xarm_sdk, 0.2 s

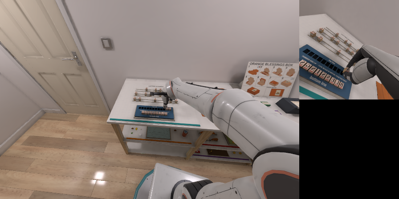R 540 203 85, 1 -1 -100, 98 19 0, 6, tips 21 47 177, 22 84 178, 9 64 89, -14 61 79, -31 59 72. Base. Camera 20 179 633, 69 19 -70, 27 -96 0
arm.set_servo_cartesian([540.2, 202.8, 84.8, 179.8, 0.6, 100.7])
arm.set_gripper_position(35)
arm.move_thumb(21.4, 47.2, 176.5)
arm.move_index(22.3, 84.4, 178.3)
arm.move_middle(9.5, 63.8, 89.1)
arm.move_ring(-14.0, 60.8, 79.3)
arm.move_little(-31.1, 59.4, 72.0)
base.move(0.0, 0.0, 0.0)

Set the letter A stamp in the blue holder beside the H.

arm.set_servo_cartesian([540.3, 202.4, 82.0, 179.3, 0.8, 100.5])
arm.set_gripper_position(0)
arm.move_thumb(22.2, 57.2, 173.5)
arm.move_index(23.6, 75.1, 175.6)
arm.move_middle(9.3, 63.4, 89.2)
arm.move_ring(-14.2, 61.2, 78.8)
arm.move_little(-30.5, 59.4, 72.0)
base.move(0.0, 0.1, 0.0)
